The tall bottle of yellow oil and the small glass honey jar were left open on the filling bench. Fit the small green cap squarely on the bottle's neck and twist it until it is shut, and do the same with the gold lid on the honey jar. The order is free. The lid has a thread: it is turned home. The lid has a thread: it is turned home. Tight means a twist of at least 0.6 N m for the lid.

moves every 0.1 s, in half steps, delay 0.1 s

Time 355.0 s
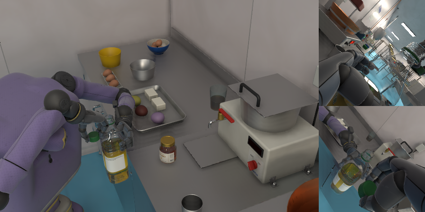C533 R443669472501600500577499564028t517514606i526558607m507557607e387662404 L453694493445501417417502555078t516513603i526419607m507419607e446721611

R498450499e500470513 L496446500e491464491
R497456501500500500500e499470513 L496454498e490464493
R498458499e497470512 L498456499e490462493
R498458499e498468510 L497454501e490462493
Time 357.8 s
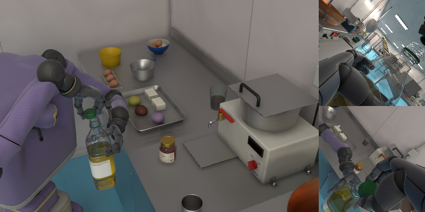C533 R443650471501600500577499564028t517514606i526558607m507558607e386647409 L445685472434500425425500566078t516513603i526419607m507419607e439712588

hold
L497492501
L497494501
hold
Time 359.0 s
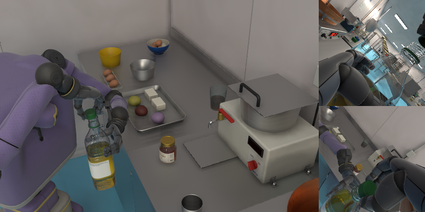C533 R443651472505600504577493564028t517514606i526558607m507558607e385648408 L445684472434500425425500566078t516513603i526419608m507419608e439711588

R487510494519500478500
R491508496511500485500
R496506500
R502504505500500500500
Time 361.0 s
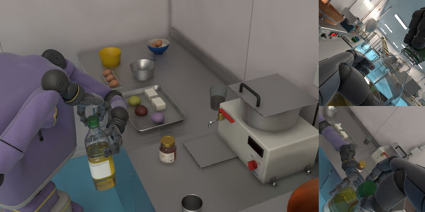C533 R444657473500600500577499564028t516514606i526558607m507558607e386651408 L445684471434500425425501566078t516513603i526420608m507419608e439711588

hold
hold
hold
R496498503
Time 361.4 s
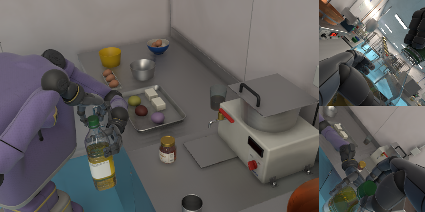C533 R444657473501600500577499564028t516514606i526558607m507558607e386651408 L445684471434500425425501566078t516513603i526420608m507419608e439712588

Rt503526493i500483493m500490497
R498500504
hold
Rt503529492i500481492m500489496
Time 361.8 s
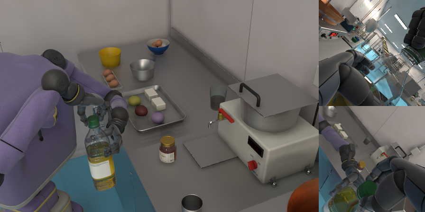C533 R444658473501600500577499564028t516514605i526558607m507558607e386651408 L445684471434500425425501566078t516513603i526420608m507419608e439712588

Rt504532491i500479491m500488496
R497498501500508500500t504532490i500479490
R497498501500522500500
R497498501499538502500
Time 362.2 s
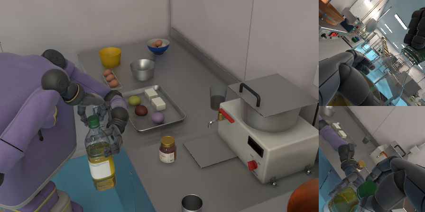C533 R444658473500600500581500558027t516514605i526557607m507557607e386650408 L445684471434500425425501566078t516513603i526420608m507419608e439712588

R497500501501554503500
R496500503500564500500
R497500501500568500500
R497498501500568500500
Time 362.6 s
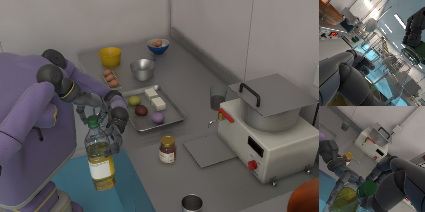C533 R444658473500600500599500517027t516514605i526557607m507557607e386645409 L445684472434500425425501566078t515513603i526420608m507420608e439712588

R496500503500568500500
R498500504502568501500e513458533
R498500504502568501500e504438535
R496500503499568502500e496424540
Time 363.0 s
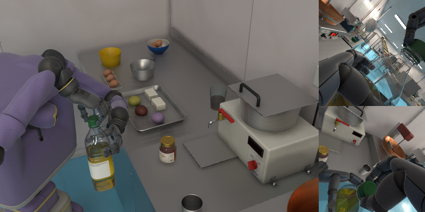C533 R445658473500600500594500466027t515514605i526557607m507557607e387634416 L445684472434500425425501566078t515513603i526420608m507420608e439712588

R495500502499568502500e494420550
R496500503502568501500e495426557
R496500503502568501500e494432564
R496502503502568501500e495438571 Li499520499m499508501
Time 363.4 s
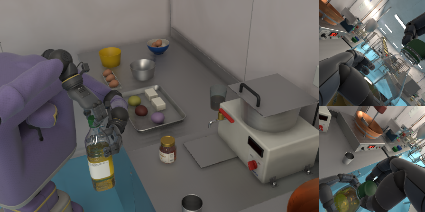C533 R444658472500600499564500423027t515514605i526557607m507557607e386617428 L445684472434500425425501566077t515513603i526420608m507420608e439712588

R496502503502568501500e496448575 Li499520499m499508501
R496502503502568501500e502462576 Lt506485503i499520499m499508501
R496502505502568501500e508476572 Li499520498m499508500
R496500503502568501500t506532490 Li499520498m499508500
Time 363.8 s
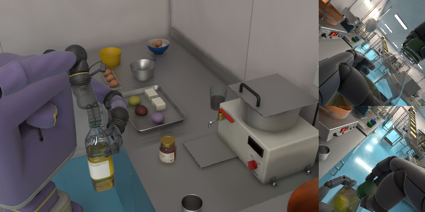C533 R444658472500600499517499402027t515514605i526557607m507557607e385608444 L445684472434500425425500566078t515513603i526420608m507420608e439712588

R496502503504566502500e536526537 Li499520498m499508500
R496504503504568502500 Li499520498m499508500
R496506503504568502500e520512551
R496504505502560501500e504496562
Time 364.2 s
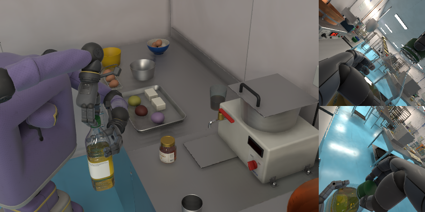C533 R444658472500600499473499404027t516514606i526557607m507557607e389611450 L445685472434500425425500566077t516513603i526420608m507420608e439712588

R496502505503546499500e500494551
R498502504503528499500t502517497i500489496m500494498
Rt501500500i500501500m500501500
Rt500498500i500502500m500502500
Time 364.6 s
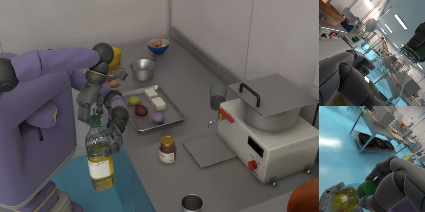C533 R444657472500600499446499416029t516513606i526558607m507558607e390610460 L445684472434500425425500566077t517513603i526420608m507420608e439712588

Rt500496500i500504500m500504500
Rt501492500i500511500m500511500
Rt501484499i500523499m500522499
R496500500502498501500t501490500i500519499m500520499
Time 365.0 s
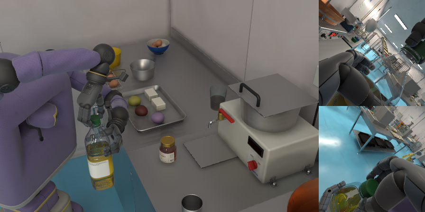C533 R444658472500600499446499416042t516508606i526566607m507566607e390610460 L445684472434500425425501566077t517513603i526420608m507420608e440712588

R496498500t500495500i500510500m500510500
Rt500501500i500501500m500501500
hold
R496502500500490500500
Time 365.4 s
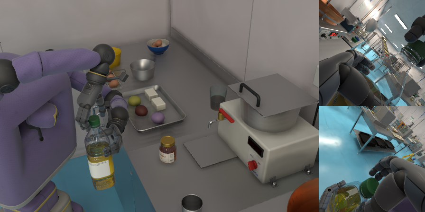C533 R444658472499600500447500415063t517501606i526579607m507579607e390610460 L445684472434500425425501566077t517513603i526420608m507420608e440711588

R496508500501474498500e501504474
R496508500501452498500e503510451
R496502498500432500500e503516433 Lt502485502m499508500
R496498498500422500500
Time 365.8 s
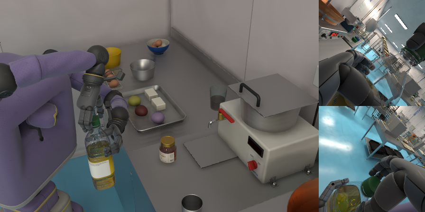C533 R444660472499600500478500402062t517501605i526579606m507579606e390611450 L445684472434500425425500566077t517513603i526420608m507420608e440711588

R498496499501418498500
R497496501501418498500
R497496501501418498500
R497496501500418500500
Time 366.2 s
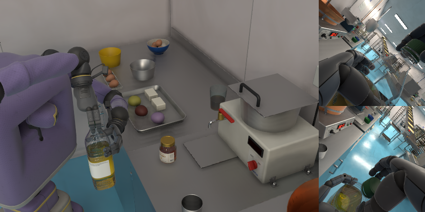C533 R444660472500600500539500408062t517501605i526579606m507579606e384610438 L445684472434500425425500566077t517512603i526419608m507419608e439711588

R497496501500418500500
R497496501500418500500
R497498501500418500500
R497498501501418498500
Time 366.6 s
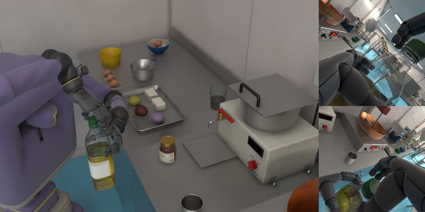C533 R444660473499600500582501442062t517501605i526579606m507579606e380612427 L445684472434500425425500566077t517512603i526419608m507419608e439711588

R496498500501418498500
R496496500498416499500e482542445
R497496501498418499500
R497498501500418500500 Lt502486502m499509500
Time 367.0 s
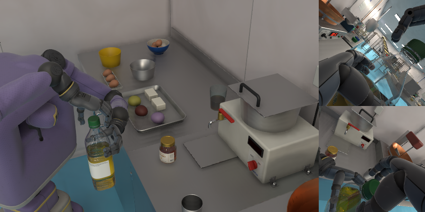C533 R444660473500600500600500509062t517501605i526579606m507579606e375623411 L445684471434500425425500566077t517512603i526419608m507419608e440712588

R497498501500418500500
R497498501499428497500
R497498501499442497500
R497498501500462500500
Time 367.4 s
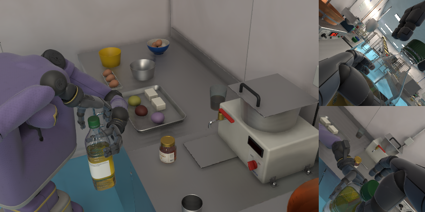C533 R444660473500600500584500555062t517501605i526579606m507579606e376631406 L445684471434500425425500566077t516512603i526419608m507419608e440712588

hold
hold
R496496503498500499500
hold
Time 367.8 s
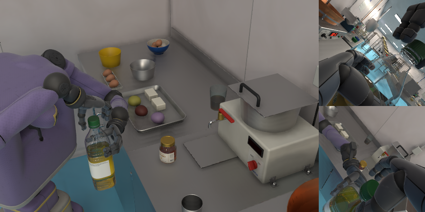C533 R444660473500600500577500564062t517501605i526579606m507579606e377634406 L445684471434500425425500566077t516512603i526419608m507419608e440711588

R500498500
R504498497
R504498497t500506500i500495500m500495500
hold
